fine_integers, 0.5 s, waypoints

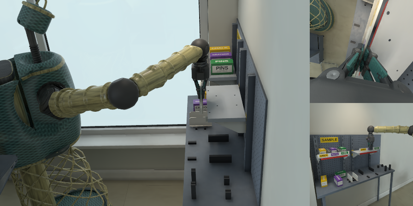R 720 -461 1107, 0 1 -100, 87 -50 0, 3. Base. Camera -29 -1779 1898, 32 82 -48, 91 -40 -9
72020,-46069,110729,-27147,-15659,-102,338,0,0,0

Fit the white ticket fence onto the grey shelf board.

75301,-47948,110398,-27198,-15678,-96,41,6,-3,4
